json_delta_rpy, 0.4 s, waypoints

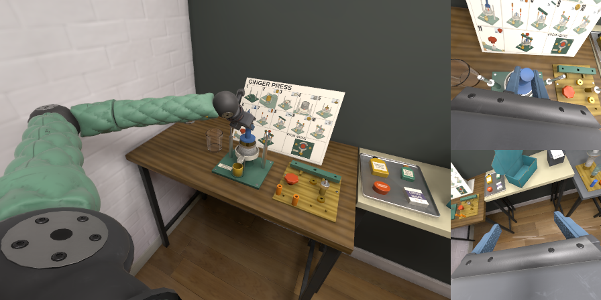R 464 -550 417, 74 20 -65, 21 -98 -6, 110. L 765 482 198, 72 1 -69, 0 -100 0, 23. Base. Head 41 35. Camera 124 57 614, 62 53 -58, 65 -76 0

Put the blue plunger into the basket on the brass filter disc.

{"right": {"position": {"x": 0.1, "y": 0.0, "z": 0.0}, "rotation": {"roll": -0.1, "pitch": 0.1, "yaw": 0.0}}, "left": {"position": {"x": -0.3, "y": 0.2, "z": -10.6}, "grip": 0.16}}
